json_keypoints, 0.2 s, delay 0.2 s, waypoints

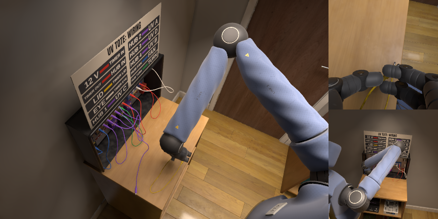R 582 -106 87, 11 -35 -93, -91 -42 5, 0, tips 0 -12 158, 15 8 159, -15 5 160. Base. Camera 311 341 1132, 41 -45 -79, -68 -73 7
{"arm": {"points": [568.9, -64.1, 198.8, 590.9, -101.9, 86.7, 572.8, -110.4, 87.7], "thumb": [0.0, -11.7, 158.3], "index": [15.2, 7.7, 159.1], "middle": [-15.2, 4.6, 159.8]}, "base": [0.0, 0.0, 0.000]}

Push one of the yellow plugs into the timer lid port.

{"arm": {"points": [597.5, -84.4, 247.3, 631.8, -115.5, 136.2, 612.3, -115.1, 131.8], "thumb": [0.0, -10.0, 156.3], "index": [15.2, 7.1, 158.5], "middle": [-15.2, 2.0, 158.5]}, "base": [0.0, 0.1, 0.000]}
